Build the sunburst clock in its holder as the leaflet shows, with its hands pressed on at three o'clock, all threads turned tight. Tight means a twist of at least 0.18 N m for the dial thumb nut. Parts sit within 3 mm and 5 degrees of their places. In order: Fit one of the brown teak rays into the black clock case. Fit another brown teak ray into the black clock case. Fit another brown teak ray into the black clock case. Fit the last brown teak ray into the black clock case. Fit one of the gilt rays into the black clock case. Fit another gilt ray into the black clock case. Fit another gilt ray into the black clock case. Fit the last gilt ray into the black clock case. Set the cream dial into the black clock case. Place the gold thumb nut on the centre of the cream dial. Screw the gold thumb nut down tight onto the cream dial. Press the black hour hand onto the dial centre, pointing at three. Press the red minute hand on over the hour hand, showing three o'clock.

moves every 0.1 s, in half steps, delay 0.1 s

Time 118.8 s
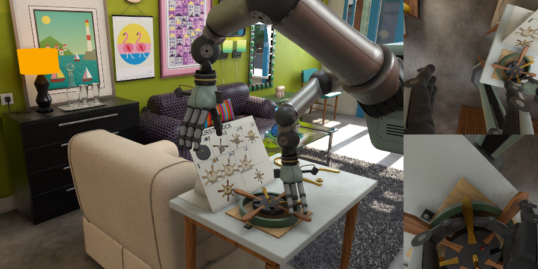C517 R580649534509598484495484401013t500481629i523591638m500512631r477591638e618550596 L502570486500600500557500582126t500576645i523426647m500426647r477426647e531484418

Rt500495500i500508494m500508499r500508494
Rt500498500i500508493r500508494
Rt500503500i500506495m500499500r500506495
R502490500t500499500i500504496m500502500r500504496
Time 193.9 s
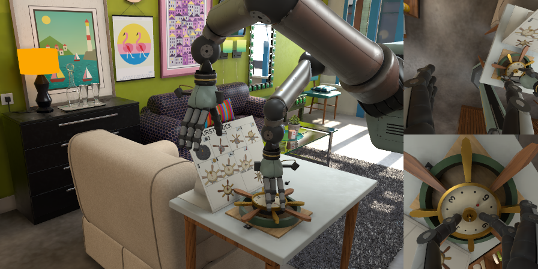C517 R559642535500600497505497400033t500473645i523592638m500523646r477591638e602528580 L502571486500600500557500582126t500576645i523426647m500426647r477426647e531485418

R502498500498386500500i500505496e484460464
R504498500498384500500i500502498
R502498502500384500500e492492482
R502498502500386500500i500504496e498514500
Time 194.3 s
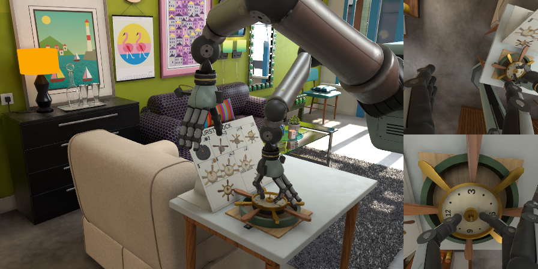C517 R559641535503600498586497449033t500474645i523599633m500524646r477602630e599519574 L502570486500600500557500582126t500576645i523426647m500426647r477426647e531484418

R502500502498386500500i500503498e498512498
R504500500498384500500i500505495e498510498
R504498498500384500500i500504496e498510498
R504498500500386502500i500503497e500506502
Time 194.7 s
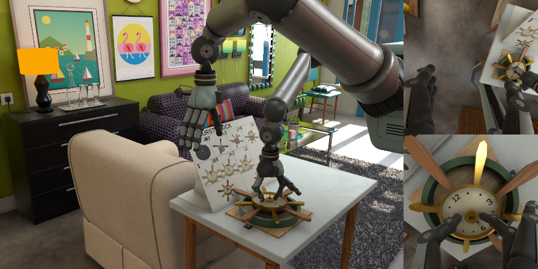C517 R559642535503600501594497533033t500474645i523599632m500524646r477602630e599521574 L502571486500600500557500582126t500576645i523426647m500426647r477426647e531484419

R504498500498384500500e498496494
R502498500498384500500e498496494
R502498500500386500500e500498500
R502498500500386500500e500496500
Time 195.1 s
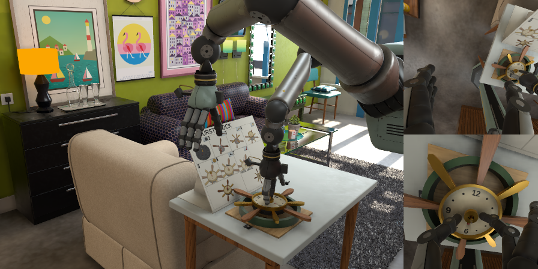C517 R559642535501600503535497594033t500474645i523602629m500524646r477602630e599521573 L502571486500600500557500582126t500576645i523426647m500426647r477426647e531485418

R502498500500386500500
R504498500498392500500
R504498502498434500500
hold
